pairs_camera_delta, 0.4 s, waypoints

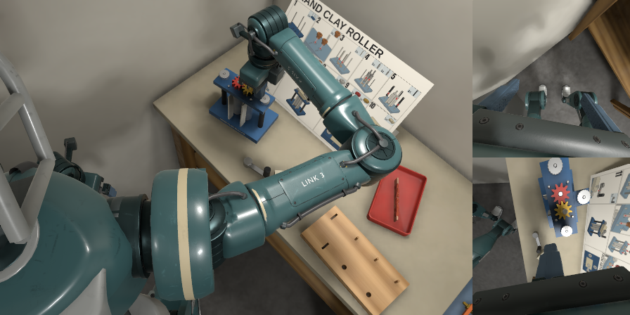R 54 -152 923, -2 45 89, 59 -72 37, 0. L -376 86 1018, -1 29 96, 99 13 -3, 110. Base. Camera 981, 3 -45 -89

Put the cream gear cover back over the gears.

R: position x=+22 y=+47 z=+20 rotation rx=+0.2 ry=-3.7 rz=-7.5 grip=+50 | L: position x=+0 y=+0 z=+0 rotation rx=+0.9 ry=+0.1 rz=-0.3 | base forward=+0 left=+0 turn_left=+0.0
